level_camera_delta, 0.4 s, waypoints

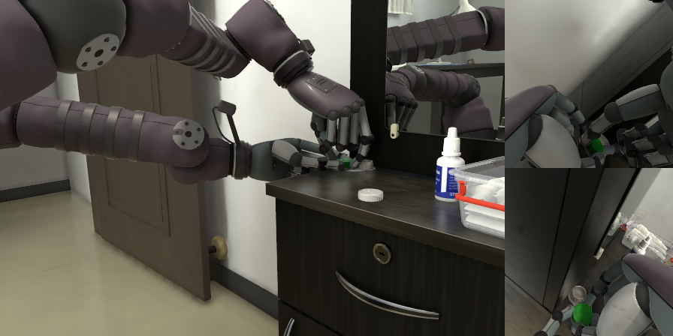R 141 151 726, 17 97 19, 76 0 -65, 10, tips 15 24 139, 14 61 140, 7 37 66, -9 36 58, -23 35 52. L 136 156 727, 86 12 -50, -50 0 -86, 9, tips 15 -26 138, 15 -64 140, 7 -38 66, -9 -37 57, -23 -36 52. Camera 789, -1 21 98, 100 4 0

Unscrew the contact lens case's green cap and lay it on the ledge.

R503501502501499500490t505544480i508455475m500500500r500500500l500499501 L502502503500492500491t504460483i508547473m500500500r500500500l500500500
